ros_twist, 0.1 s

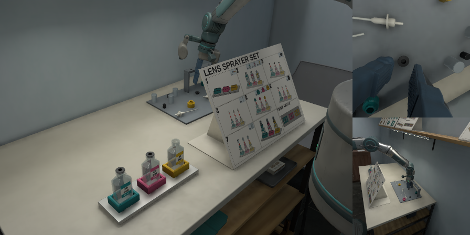R 763 -196 68, 17 17 -97, 69 68 24, 26. Base. Camera 3 714 532, 61 -63 -48, -72 -70 -1

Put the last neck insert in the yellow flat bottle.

twist: {linear: {x: 0.022, y: 0.024, z: -0.103}, angular: {x: 0.00, y: 0.00, z: 0.00}}
gripper: {position: 0.026}
cmd_vel: {linear: {x: 0.000, y: 0.000}, angular: {z: 0.00}}
